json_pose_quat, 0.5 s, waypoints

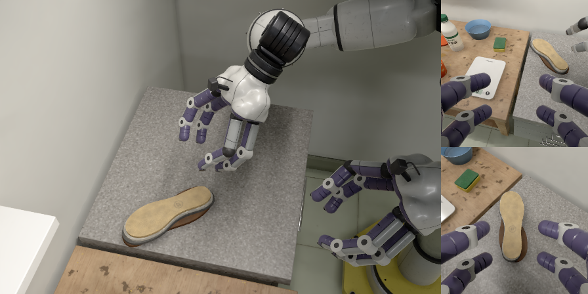R 836 -223 217, 62 8 -78, 12 -99 0, 77, tips 29 -52 235, 29 51 234, -29 52 234, -29 -52 234. L 673 104 281, 74 -28 -61, -36 -93 0, 78, tips 29 52 234, 29 -52 234, -29 -52 234, -29 51 235. Camera 1041 451 1100, -22 -59 -78, -93 37 -1
{"right": {"position": [0.836, -0.223, 0.217], "rotation": [0.021, -0.941, -0.058, -0.332], "gripper": 0.077, "thumb": [0.029, -0.052, 0.235], "index": [0.029, 0.051, 0.234], "middle": [-0.029, 0.052, 0.234], "ring": [-0.029, -0.052, 0.234]}, "left": {"position": [0.673, 0.104, 0.281], "rotation": [0.080, 0.883, -0.165, 0.433], "gripper": 0.078, "thumb": [0.029, 0.052, 0.234], "index": [0.029, -0.052, 0.234], "middle": [-0.029, -0.052, 0.234], "ring": [-0.029, 0.051, 0.235]}}

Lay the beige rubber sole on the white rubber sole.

{"done": true}
